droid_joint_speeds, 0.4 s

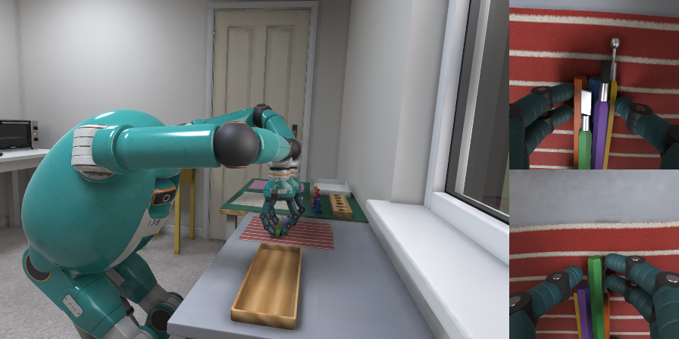R joints 125 38 -81 96 -87 85 85, 490 31 31, 5 -1 -100, -100 0 -5, 21, tips 0 -20 146, 12 18 147, -12 19 147. L joints 137 67 -108 111 -76 68 67, 496 156 20, -1 0 -100, 100 0 -1, 39, tips 0 29 145, 12 -27 146, -12 -28 146. Torso joints 303. Base. Camera 581 -887 335, -18 97 -14, 98 19 5

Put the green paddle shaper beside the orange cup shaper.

[0.04, 0.01, 0.03, 0.00, 0.04, 0.04, -0.01, 0.83, 0.000, 0.000, 0.000, 0.000, 0.000, 0.000, 0.000, 0.000, 0.000, 0.00, 0.00, 0.00, 0.00, 0.00, 0.00, 0.00, 0.70, 0.000, 0.000, 0.000, 0.000, 0.000, 0.000, 0.000, 0.000, 0.000, 0.000, 0.000, 0.000, 0.000]
